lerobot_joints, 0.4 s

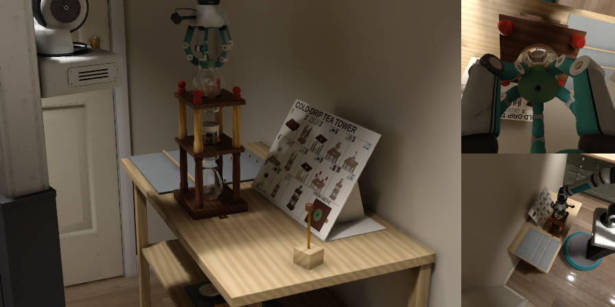R joints 5 8 127 0 45 -36, 462 -36 416, 0 0 -100, 86 51 0, 50, tips 0 -33 145, 32 -10 145, 20 27 145, -19 26 145, -32 -11 145. Torso joints 833. Base. Camera -549 -1411 715, 59 75 -31, 79 -62 0
{"j1.pos": 5.4, "j2.pos": 7.9, "j3.pos": 126.8, "j4.pos": 0.3, "j5.pos": 45.1, "j6.pos": -36.3, "grip.pos": 32, "thumb_x.pos": 0.0, "thumb_y.pos": -33.2, "thumb_z.pos": 145.1, "index_x.pos": 32.2, "index_y.pos": -10.4, "index_z.pos": 145.3, "middle_x.pos": 19.9, "middle_y.pos": 27.1, "middle_z.pos": 145.1, "ring_x.pos": -19.3, "ring_y.pos": 26.4, "ring_z.pos": 145.1, "little_x.pos": -31.6, "little_y.pos": -10.5, "little_z.pos": 145.4, "t1.pos": 833.3, "forward.pos": 0.0, "left.pos": 0.0, "turn_left.pos": 0.0}

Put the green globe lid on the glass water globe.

{"j1.pos": 5.4, "j2.pos": 8.1, "j3.pos": 127.1, "j4.pos": 0.3, "j5.pos": 44.6, "j6.pos": -36.3, "grip.pos": 33, "thumb_x.pos": 0.0, "thumb_y.pos": -34.2, "thumb_z.pos": 145.1, "index_x.pos": 32.8, "index_y.pos": -10.6, "index_z.pos": 145.9, "middle_x.pos": 20.0, "middle_y.pos": 27.8, "middle_z.pos": 145.8, "ring_x.pos": -19.8, "ring_y.pos": 26.6, "ring_z.pos": 145.7, "little_x.pos": -32.3, "little_y.pos": -10.5, "little_z.pos": 146.0, "t1.pos": 833.2, "forward.pos": 0.1, "left.pos": 0.2, "turn_left.pos": 0.0}
